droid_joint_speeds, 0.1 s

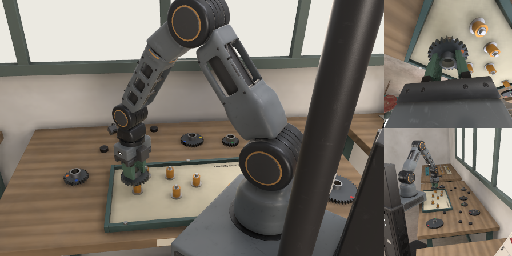R joints -3 31 118 1 31 2, 454 23 94, 0 0 -100, 1 -100 0, 32. Torso joints 579. Base. Camera -138 577 710, 50 -70 -51, -81 -59 2

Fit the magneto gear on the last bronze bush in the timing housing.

[0.00, 0.00, 0.00, 0.00, 0.00, 0.00, 1.00, 0.000, 0.000, 0.000, 0.00]
